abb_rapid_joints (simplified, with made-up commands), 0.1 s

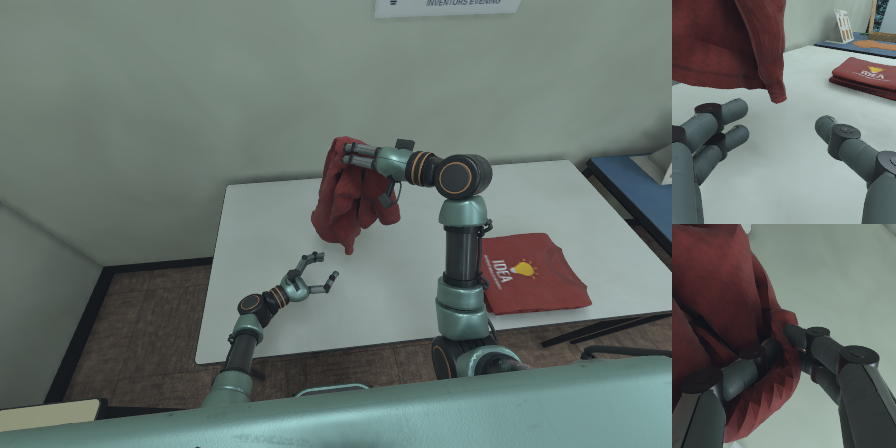R joints 13 0 124 42 -78 -74, 567 -84 501, 67 66 -34, -32 67 66, 2, tips 0 -10 146, 12 7 147, -12 12 148. L joints -3 -7 67 91 -54 -26, 482 -16 161, 54 -83 -14, -84 -54 0, 52, tips 0 34 145, 12 -36 147, -12 -36 147. Torso joints 888. Base. Head -6 54. Camera 126 -8 879, 58 -6 -81, -10 -100 0
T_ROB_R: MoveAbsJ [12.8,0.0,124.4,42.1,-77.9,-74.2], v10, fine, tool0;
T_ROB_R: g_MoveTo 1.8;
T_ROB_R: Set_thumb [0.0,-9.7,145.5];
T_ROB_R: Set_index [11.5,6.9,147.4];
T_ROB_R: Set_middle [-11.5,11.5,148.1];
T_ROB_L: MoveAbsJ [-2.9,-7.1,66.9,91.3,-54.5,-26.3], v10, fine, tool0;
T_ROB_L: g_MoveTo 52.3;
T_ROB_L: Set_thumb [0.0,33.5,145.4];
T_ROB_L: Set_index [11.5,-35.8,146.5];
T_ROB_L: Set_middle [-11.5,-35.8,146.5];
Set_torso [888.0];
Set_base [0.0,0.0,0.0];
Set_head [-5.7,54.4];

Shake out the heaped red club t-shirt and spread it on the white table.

T_ROB_R: MoveAbsJ [12.7,0.1,124.4,42.2,-77.8,-74.2], v10, fine, tool0;
T_ROB_R: g_MoveTo 0.0;
T_ROB_R: Set_thumb [0.0,22.4,125.2];
T_ROB_R: Set_index [11.5,-19.4,132.5];
T_ROB_R: Set_middle [-11.5,-16.6,133.0];
T_ROB_L: MoveAbsJ [-2.9,-7.1,66.9,91.1,-54.5,-26.1], v10, fine, tool0;
T_ROB_L: g_MoveTo 55.1;
T_ROB_L: Set_thumb [0.0,36.7,146.0];
T_ROB_L: Set_index [11.5,-35.7,146.8];
T_ROB_L: Set_middle [-11.5,-35.7,146.8];
Set_base [0.0,-0.1,0.0];
